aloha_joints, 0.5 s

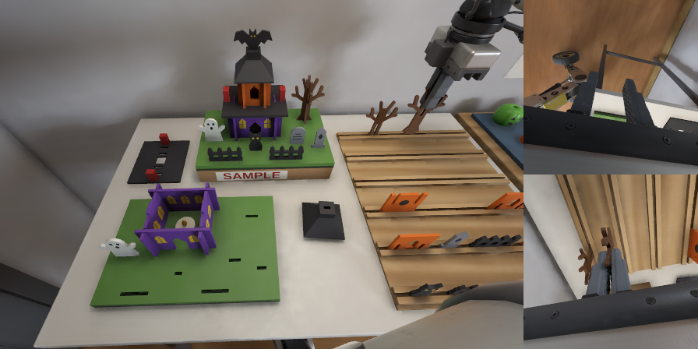R joints 97 76 -90 86 -89 96 -65, 427 -479 156, 0 -1 -100, -96 26 0, 5. L joints 117 89 -106 118 95 -99 -76, 331 401 167, 0 0 -100, 97 -26 0, 34. Torso joints 348. Base. Head -17 50. Camera 114 -22 436, 61 -19 -77, -29 -96 0
[2.037, 1.560, -1.849, 2.058, 1.660, -1.734, -1.327, 0.31, 1.690, 1.323, -1.577, 1.493, -1.557, 1.682, -1.135, 0.04, 0.348, 0.000, 0.000, 0.000, -0.296, 0.874]

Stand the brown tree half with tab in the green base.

[2.034, 1.561, -1.851, 2.059, 1.657, -1.730, -1.328, 0.31, 1.701, 1.268, -1.581, 1.863, -1.500, 1.670, -0.707, 0.00, 0.349, 0.000, 0.000, 0.000, -0.296, 0.873]
